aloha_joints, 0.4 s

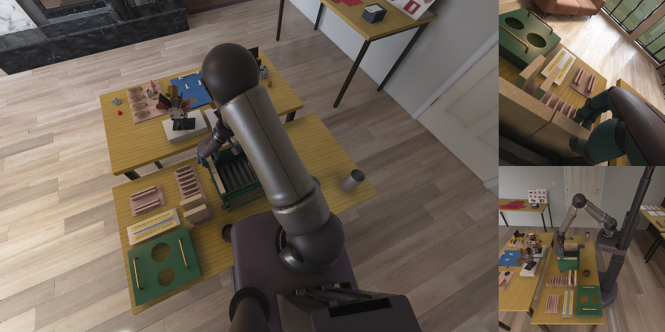R joints -28 54 -14 99 -108 -53 36, 439 243 224, 0 2 -100, -26 97 2, 14, tips 16 33 124, 24 61 126, 6 62 125, -10 43 56, -22 42 51. Torso joints 835. Base. Camera 7 146 982, 46 -7 -88, -14 -99 0
[-0.488, 0.946, -0.238, 1.735, -1.887, -0.919, 0.627, 0.14, 0.016, 0.033, 0.124, 0.024, 0.061, 0.126, 0.006, 0.062, 0.125, -0.010, 0.043, 0.056, -0.022, 0.042, 0.051, 0.835, 0.000, 0.000, 0.000]

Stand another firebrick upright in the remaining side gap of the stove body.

[-0.485, 0.952, -0.235, 1.734, -1.880, -0.915, 0.619, 0.00, 0.017, 0.043, 0.121, 0.023, 0.055, 0.124, 0.006, 0.057, 0.123, -0.011, 0.042, 0.056, -0.022, 0.042, 0.051, 0.836, 0.000, 0.000, 0.000]
